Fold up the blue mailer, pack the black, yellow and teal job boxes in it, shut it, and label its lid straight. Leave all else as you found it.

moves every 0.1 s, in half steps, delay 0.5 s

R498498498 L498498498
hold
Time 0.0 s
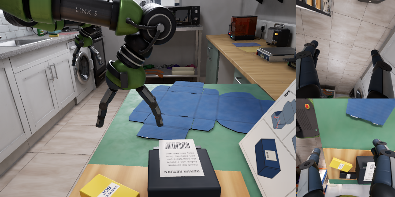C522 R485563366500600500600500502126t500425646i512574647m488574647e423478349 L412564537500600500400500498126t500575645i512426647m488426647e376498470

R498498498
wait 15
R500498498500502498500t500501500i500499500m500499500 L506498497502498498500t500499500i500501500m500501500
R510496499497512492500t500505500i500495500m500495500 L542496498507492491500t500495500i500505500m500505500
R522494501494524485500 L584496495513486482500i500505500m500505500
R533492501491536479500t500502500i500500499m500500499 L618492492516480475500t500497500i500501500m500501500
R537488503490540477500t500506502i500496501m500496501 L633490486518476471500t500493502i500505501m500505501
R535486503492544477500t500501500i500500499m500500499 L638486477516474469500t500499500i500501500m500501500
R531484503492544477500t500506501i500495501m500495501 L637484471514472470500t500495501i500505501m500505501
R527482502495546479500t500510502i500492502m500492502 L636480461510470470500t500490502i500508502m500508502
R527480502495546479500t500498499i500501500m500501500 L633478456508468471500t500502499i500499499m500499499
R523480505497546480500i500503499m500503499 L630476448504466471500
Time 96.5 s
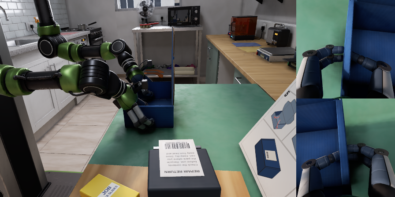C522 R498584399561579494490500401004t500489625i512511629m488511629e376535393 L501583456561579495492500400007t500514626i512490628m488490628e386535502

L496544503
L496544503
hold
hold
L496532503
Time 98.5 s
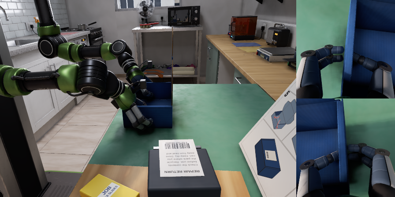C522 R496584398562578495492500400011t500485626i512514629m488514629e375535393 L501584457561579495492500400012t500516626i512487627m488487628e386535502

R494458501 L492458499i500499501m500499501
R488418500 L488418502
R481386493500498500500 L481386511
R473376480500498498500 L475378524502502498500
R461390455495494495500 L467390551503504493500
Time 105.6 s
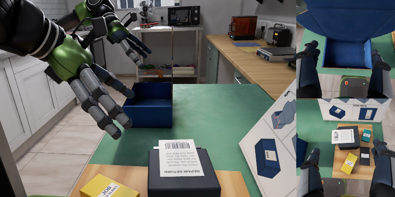C522 R487539329567574496500495400126t500425646i512574647m488574647e371520344 L493538426567574496487506401126t500575646i512426647m488427647e375519453

hold
hold
hold
hold
hold
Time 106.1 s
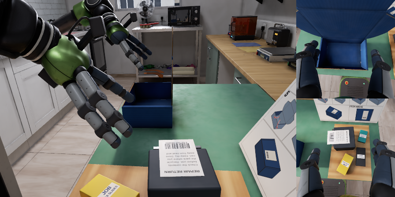C522 R487538328567574496500494400126t500425646i512574647m488574647e371520340 L493538425567574496487506401126t500575646i512426647m488427647e375519449

hold
R498514486502504512500t500507500i500493500m500493500 L496510543t500493500i500507500m500506500
R497530466504508526500t500512500i500488500m500488500 L496522581500502500500t500488500i500512500m500511500
R497542452506512538500t500511500i500488500m500489500 L495532616i500511499m500511499
R496546446506512542500t500510499i500489499m500490499 L497534628t500490499i500510499m500510499
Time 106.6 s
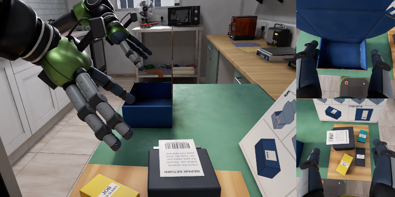C522 R487539327567574496500495400126t500425646i512574647m488574647e372520340 L493538424567574496487506401126t500575646i512426647m488427647e375519449

R496546446507514544500t500511500i500489500m500489500 L496536632500502500500t500490499i500511499m500510499
R496548446506512542500t500511500i500488500m500489500 L496536634t500489500i500512500m500512500
R496548446507514544500t500511500i500488500m500488500 L494536634500502500500t500488500i500513500m500512500
R496548444507512544500t500510500i500495500m500496500 L494536634500502500500t500488500i500513500m500513500
R496548444507514544500t500504500i500495500m500496500 L494536634t500489500i500513500m500512500
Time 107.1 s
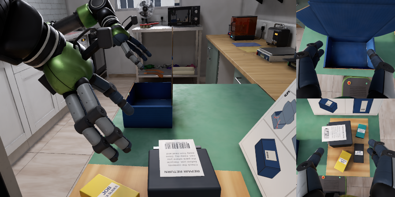C522 R487544321555583495496497400105t500438646i512560647m488560647e378520338 L493542439566575495486506401106t500562646i512439646m488440647e375519447

R496546448506512540500t500499500i500499500m500499500 L493534628502502500500t500488500i500512500m500512500
R496532462504510530500t500504500i500494500m500495500 L494524594t500499500i500501500m500501500
Rt500502500i500499500m500497500 L496512553t500492499i500506500m500506500
Rt500505500i500496500m500497500 L497504521t500497500i500503500m500503500
R497500496t500500499i500501500m500499500 Lt500495500i500505500m500505500
